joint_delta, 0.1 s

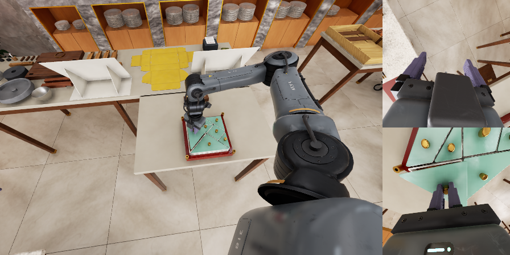R joints 69 77 -85 114 -78 -10 43, 368 -411 113, 0 0 -100, -99 13 0, 15. L joints 55 -1 -2 63 2 -87 0, 774 227 284, 50 0 -87, 0 -100 0, 94. Torso joints 455. Base. Head -61 58. Camera 193 -60 774, 25 -46 -85, -88 -48 0

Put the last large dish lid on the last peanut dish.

R481489492480524487500485 L500500501500500500500500 B500500500
